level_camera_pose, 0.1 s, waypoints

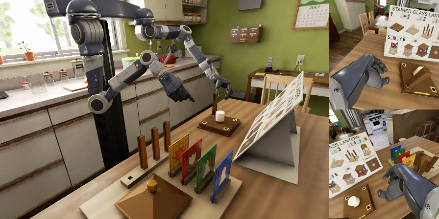R 96 247 715, 69 71 14, 11 8 -99, 22, tips 15 21 124, 15 73 126, 6 44 74, -10 40 66, -21 39 59. L 314 341 974, -19 73 -65, -96 -1 28, 16, tips 15 -31 124, 21 -62 126, 4 -62 125, -12 -63 122, -28 -65 109. Base. Camera 439, -2 39 92, 100 5 0
R524562429569571514511508401022t500500500i500500500m500500500r500500500l500500500 L579585494481573435404499528016t500500500i500500500m500500500r500500500l500500500 B500500500

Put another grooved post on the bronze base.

R520562423568573506502507400023i501500500r500501499 L579585494481573435404500528016
